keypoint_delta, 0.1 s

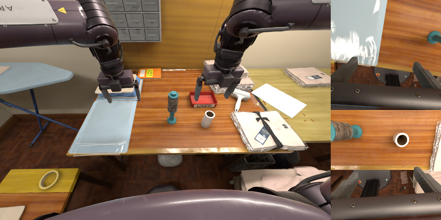R 179 309 323, 0 100 0, 99 0 10, 110. L -174 347 348, 0 100 0, 99 0 10, 110. Camera 1370, 0 77 63, 100 0 0

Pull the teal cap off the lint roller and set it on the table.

R500500500 L500500500
